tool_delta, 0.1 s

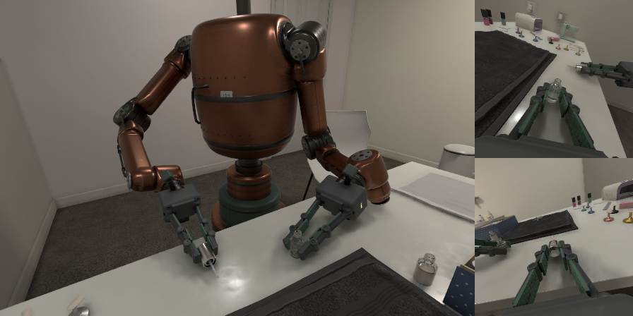R -81 340 376, 49 19 -85, -87 0 -50, 26. L 117 341 383, -74 39 -54, -59 0 81, 25. Camera 367, -1 36 93, 100 3 0

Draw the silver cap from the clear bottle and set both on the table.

R499500500500500500474 L500500500500500500475
